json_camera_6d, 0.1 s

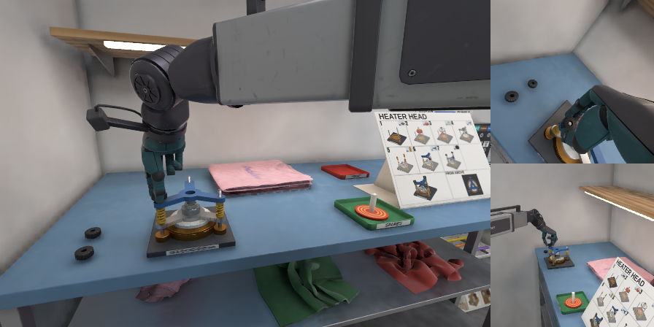R -168 56 443, -1 97 26, -45 -24 86, 20, tips 16 29 122, 24 63 123, 6 65 122, -8 28 66, -17 31 58. Base. Camera 291, 2 -96 -26
{"arm": {"position": [-0.168, 0.056, 0.443], "rotation": [-0.892, 0.113, -0.438, -0.452, -0.237, 0.860], "gripper": 0.020, "thumb": [0.016, 0.029, 0.122], "index": [0.024, 0.063, 0.123], "middle": [0.006, 0.065, 0.122], "ring": [-0.008, 0.028, 0.066], "little": [-0.017, 0.031, 0.058]}, "base": [0.000, 0.000, 0.000]}

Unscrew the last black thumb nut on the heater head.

{"arm": {"position": [-0.167, 0.057, 0.443], "rotation": [-0.580, 0.204, -0.789, -0.815, -0.165, 0.556], "gripper": 0.005, "thumb": [0.017, 0.046, 0.116], "index": [0.023, 0.055, 0.121], "middle": [0.006, 0.057, 0.119], "ring": [-0.008, 0.028, 0.065], "little": [-0.017, 0.031, 0.058]}, "base": [0.000, 0.000, 0.000]}
